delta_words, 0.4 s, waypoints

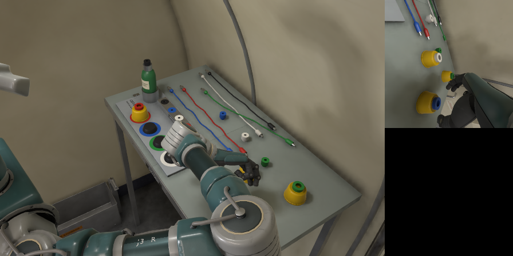R 126 707 543, 39 80 -46, 81 -5 59, 62, tips 15 10 124, 24 85 125, 6 89 125, -10 40 66, -22 39 59. Base. Camera 794, 0 67 74, 100 0 0

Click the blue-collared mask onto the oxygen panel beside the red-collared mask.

R right 6 up 7 near 8 tipaway 17 cw 7 tipleft 10 close 19t500507500i500490500m500489500r500500500l500500500 B500500500
